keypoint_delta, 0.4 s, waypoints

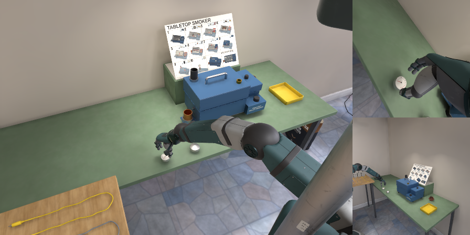R -83 884 695, 0 100 0, -68 0 73, 56, tips 15 11 124, 24 82 126, 7 82 125. Base. Camera 960, -2 69 72, 100 3 0

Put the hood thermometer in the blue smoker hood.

R500547500503501497497500504t500500500i500500500m500501500 B500500500
